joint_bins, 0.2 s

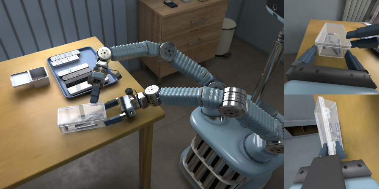R joints 30 38 33 50 16 64 9, 712 -301 809, 56 67 -48, -15 -49 -86, 27. L joints -41 55 5 69 -109 36 -84, 691 -230 779, 93 -26 -25, -29 -95 -7, 91. Torso joints 233. Camera 917 451 1540, -38 -63 -68, -86 51 0

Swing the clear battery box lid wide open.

123 127 125 123 123 131 133 0 128 128 128 128 128 128 128 220 128
